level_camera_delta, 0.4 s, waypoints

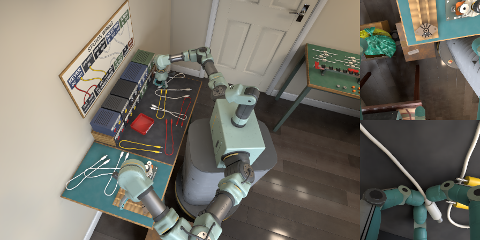R -74 1191 1109, 0 100 0, -34 0 -94, 8, tips 0 -3 132, 15 9 132, -13 8 132. L -112 880 226, 0 100 0, -6 0 100, 142, tips 0 82 147, 71 -41 147, -71 -41 147. Base. Camera 1190, 4 83 56, 100 -5 0

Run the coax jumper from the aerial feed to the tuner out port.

R501494500500500500492t500507496i489493494m510494495 L500500500500500500500 B500500500
